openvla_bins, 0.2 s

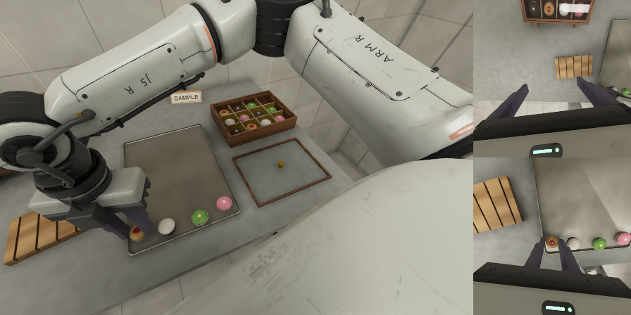R -201 144 379, 0 66 76, 99 -11 10, 35. L -470 54 229, 0 65 76, 83 -42 36, 128. Head -33 49. Camera 410, 0 -65 -76

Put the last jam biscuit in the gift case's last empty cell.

128 128 128 128 128 128 65 128 128 128 128 128 128 255 128 128
